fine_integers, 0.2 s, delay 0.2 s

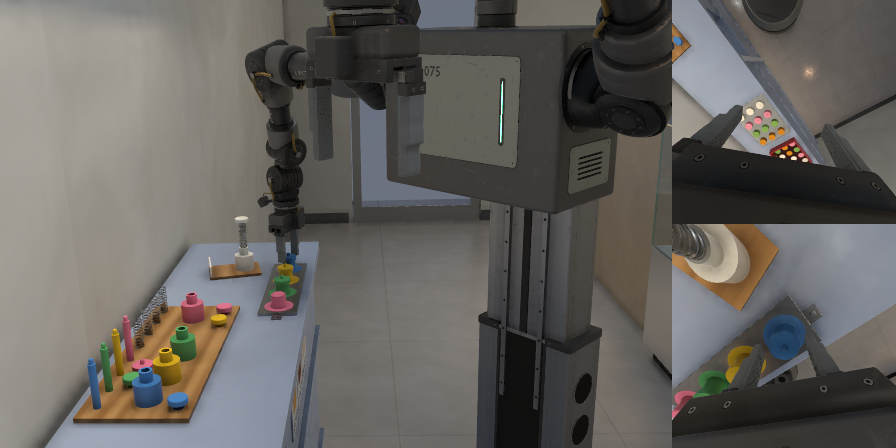R -42 -717 49, 0 0 -100, -93 -37 0, 57. L 576 236 524, 0 0 -100, 0 100 0, 110. Base. Camera 1052 740 657, -63 -73 -28, -75 66 -3
-4196,-71652,4914,25994,-17579,44,5680,57564,23572,52440,-4,31415,0,11000,0,0,0

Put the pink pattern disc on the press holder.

1505,-69060,8186,26410,-17062,86,5680,57592,23579,52425,-4,31416,-3,11000,-1,0,-5
